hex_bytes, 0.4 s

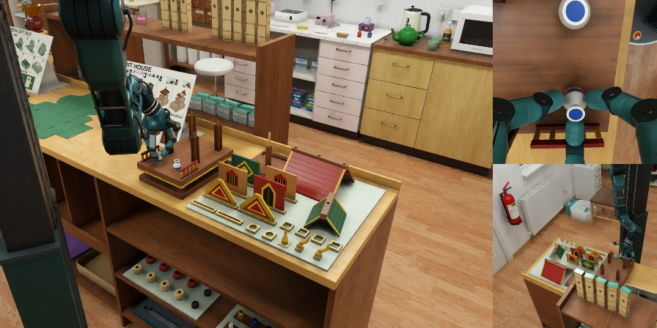R -281 669 1231, -3 100 -2, -91 -3 -42, 25, tips 0 -21 152, 18 10 152, -17 10 152. Base. Camera 1627, 1 50 87, 100 -2 0

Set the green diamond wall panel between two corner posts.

7EE81C7188008047C7D3A800800800800800800800800800800800800
